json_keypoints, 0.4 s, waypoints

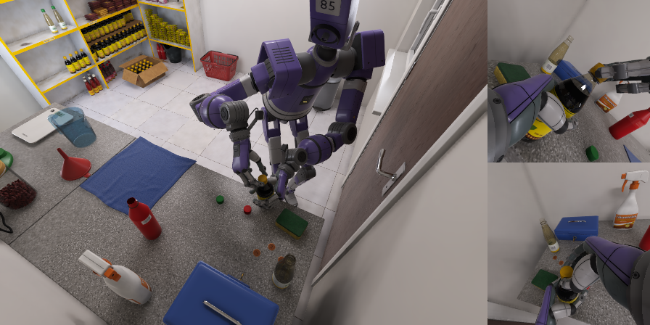R 444 -377 1041, 39 54 -74, 70 -70 -14, 21, tips 15 29 124, 23 65 125, 6 65 125, -10 40 63. L 445 -395 940, -2 -96 -26, -100 2 0, 21, tips 16 -24 123, 21 -66 124, 4 -53 124, -12 -58 120. Camera 841 -563 1632, -62 20 -76, 30 95 0
{"right": {"points": [396.7, -442.1, 1130.5, 429.2, -363.0, 1043.9, 458.0, -391.5, 1038.3], "thumb": [15.4, 29.1, 124.2], "index": [23.4, 65.3, 125.0], "middle": [5.7, 64.8, 124.9], "ring": [-9.9, 40.4, 62.7]}, "left": {"points": [447.5, -279.0, 972.0, 425.2, -394.3, 940.4, 465.8, -395.1, 940.4], "thumb": [15.6, -23.5, 123.2], "index": [21.3, -65.6, 123.7], "middle": [4.4, -52.6, 123.7], "ring": [-12.4, -58.5, 119.9]}}

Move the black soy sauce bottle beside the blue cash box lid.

{"right": {"points": [397.1, -442.4, 1130.4, 434.9, -368.4, 1042.9, 453.1, -386.4, 1039.4], "thumb": [17.4, 53.7, 115.2], "index": [22.2, 54.4, 122.0], "middle": [5.5, 52.2, 120.0], "ring": [-9.9, 40.4, 58.7]}, "left": {"points": [448.0, -276.2, 970.7, 410.7, -391.4, 939.5, 481.3, -392.6, 939.4], "thumb": [14.8, -8.3, 123.9], "index": [20.4, -86.1, 124.8], "middle": [4.4, -77.2, 124.3], "ring": [-12.4, -74.7, 121.4]}}
